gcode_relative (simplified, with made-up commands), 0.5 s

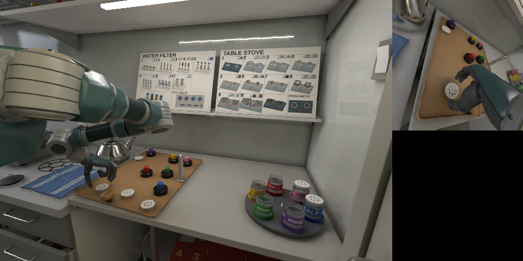R 359 67 903, 0 0 -100, 90 -43 0, 59, tips 15 10 125, 24 84 125, 6 83 126, -10 40 66, -21 39 59. Base. Camera -174 -502 1303, 92 29 -27, 31 -95 0

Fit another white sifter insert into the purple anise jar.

G91 G1 X1.0 Y-1.5 Z-0.3 A0.0 B0.0 C0.0 S59.3
